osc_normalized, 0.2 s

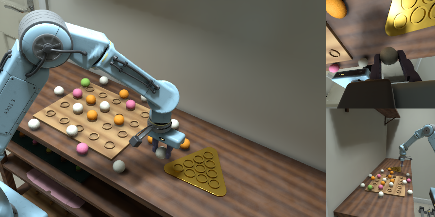R 465 -285 92, 0 0 -100, 0 -100 0, 35. Base. Camera -147 -617 758, 71 38 -59, 52 -85 8

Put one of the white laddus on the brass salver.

[0.231, -0.155, 0.008, 0.000, 0.000, 0.000, 0.10, 0.000, 0.000, 0.000]
